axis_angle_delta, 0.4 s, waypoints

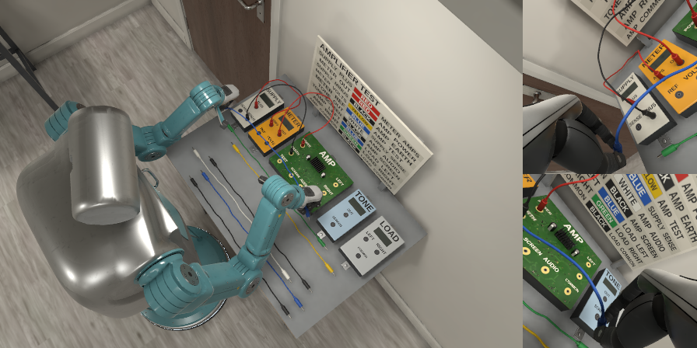R 469 -221 160, -11 -23 -97, 99 -12 -9, 1, tips 16 36 124, 16 58 126, 7 45 64. L 465 218 159, -13 22 -97, -97 -23 8, 1, tips 15 -36 124, 16 -58 126, 6 -45 63. Base. Camera 156 -425 1348, 21 30 -93, 81 -58 0

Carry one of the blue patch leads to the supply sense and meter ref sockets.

right position: 1.9 6.0 1.0; rotation: 0.95 0.08 -0.32 16.0; gripper: 0.1; thumb: 0.0 0.7 -0.2; index: 0.1 -0.6 -0.2; middle: 0.0 -0.1 0.1
left position: 2.0 1.0 1.5; rotation: -0.90 0.00 0.43 17.0; gripper: 0.0; thumb: 0.1 -0.5 -0.1; index: 0.1 0.5 -0.1; middle: 0.0 0.1 0.2
base: 0.0 0.0 0.0
